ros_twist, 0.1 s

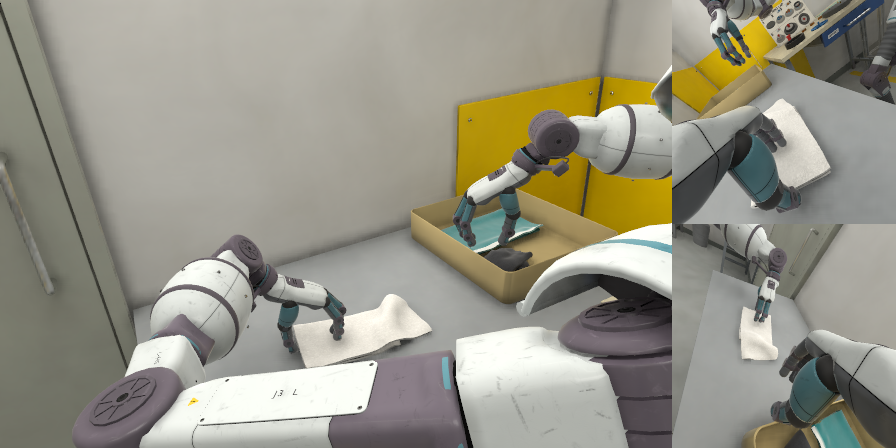R 655 -141 182, -1 1 -100, 58 81 0, 46, tips 21 25 153, 30 91 155, 6 91 154. L 717 263 31, -1 -7 -100, 12 99 -7, 76, tips 21 -10 153, 30 -106 155, 6 -106 154. Base. Camera -85 524 704, 83 -35 -44, -42 -90 -8

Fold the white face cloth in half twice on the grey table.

right_twist: {linear: {x: 0.000, y: 0.000, z: 0.000}, angular: {x: 0.00, y: 0.00, z: 0.00}}
right_gripper: {position: 0.045}
right_thumb: {thumb_x: 0.000, thumb_y: 0.000, thumb_z: 0.000}
right_index: {index_x: 0.000, index_y: 0.000, index_z: 0.000}
right_middle: {middle_x: 0.000, middle_y: 0.000, middle_z: 0.000}
left_twist: {linear: {x: -0.002, y: -0.002, z: -0.024}, angular: {x: 0.00, y: 0.00, z: 0.00}}
left_gripper: {position: 0.076}
left_thumb: {thumb_x: 0.000, thumb_y: 0.000, thumb_z: 0.000}
left_index: {index_x: 0.000, index_y: 0.000, index_z: 0.000}
left_middle: {middle_x: 0.000, middle_y: 0.000, middle_z: 0.000}
cmd_vel: {linear: {x: 0.000, y: 0.000}, angular: {z: 0.00}}
